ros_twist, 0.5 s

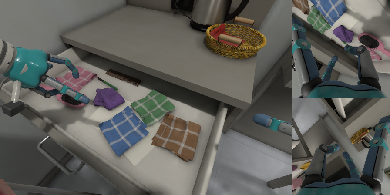R 345 -130 237, 77 18 -61, 59 15 79, 16, tips 0 -15 123, 96 0 109, 0 15 123, -96 0 108. L 268 352 161, 57 -13 -81, -80 15 -58, 29, tips 0 20 124, 97 0 108, 0 -22 124, -96 0 108. Base. Head 31 49. Camera 143 41 408, 56 34 -75, 52 -85 0

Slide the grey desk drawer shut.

right_twist: {linear: {x: 0.000, y: 0.000, z: 0.000}, angular: {x: 0.00, y: 0.00, z: 0.00}}
right_gripper: {position: 0.016}
right_thumb: {thumb_x: 0.000, thumb_y: 0.000, thumb_z: 0.000}
right_index: {index_x: 0.000, index_y: 0.000, index_z: 0.000}
right_middle: {middle_x: 0.000, middle_y: 0.000, middle_z: 0.000}
right_ring: {ring_x: 0.000, ring_y: 0.000, ring_z: 0.000}
left_twist: {linear: {x: -0.082, y: 0.061, z: -0.015}, angular: {x: -0.05, y: -0.05, z: 0.13}}
left_gripper: {position: 0.006}
left_thumb: {thumb_x: 0.000, thumb_y: -0.013, thumb_z: -0.008}
left_index: {index_x: -0.007, index_y: 0.000, index_z: 0.004}
left_middle: {middle_x: 0.000, middle_y: 0.017, middle_z: -0.011}
left_ring: {ring_x: 0.004, ring_y: 0.000, ring_z: 0.005}
cmd_vel: {linear: {x: 0.000, y: 0.000}, angular: {z: 0.000}}
head: {pan: 0.00, tilt: 0.00}
